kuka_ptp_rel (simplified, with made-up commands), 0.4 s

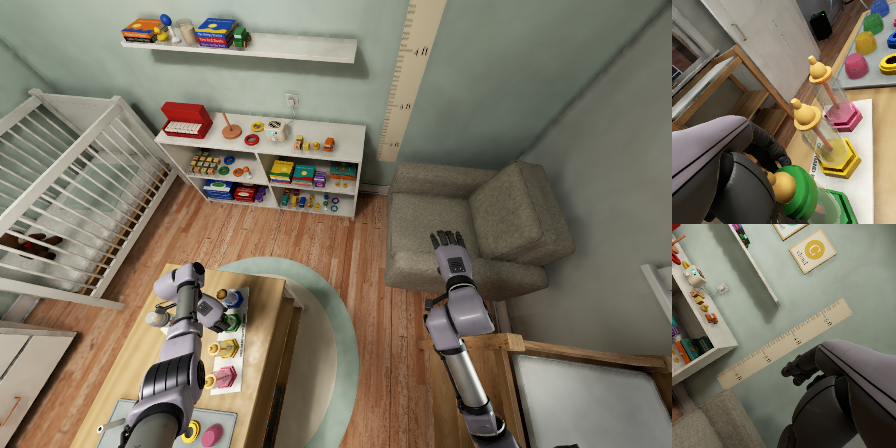R joints -25 12 128 -25 -43 16, 408 -369 1163, 42 -38 -82, 89 2 45, 96, tips 15 -12 123, 26 105 124, 5 106 125, -16 106 122, -40 102 103. L joints 29 16 43 31 -106 -154, 395 389 919, 1 -1 -100, 79 62 0, 54, tips 15 -12 125, 24 -82 126, 5 -81 126, -12 -43 56, -28 -40 51. Torso joints 784. Base. Camera 224 -12 1800, 48 -9 -87, -19 -98 0

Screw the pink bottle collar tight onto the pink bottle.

L: PTP_REL {A1 0.03, A2 -0.01, A3 -0.06, A4 0.00, A5 0.03, A6 0.00}
L: GRIP(67.2)
L: SET_thumb({thumb_x -0.9, thumb_y 2.9, thumb_z 0.1})
L: SET_index({index_x 0.3, index_y -2.4, index_z 0.1})
L: SET_middle({middle_x 0.0, middle_y -4.0, middle_z 0.0})
L: SET_ring({ring_x 0.2, ring_y 1.5, ring_z 6.9})
L: SET_little({little_x -0.2, little_y 1.2, little_z 6.4})
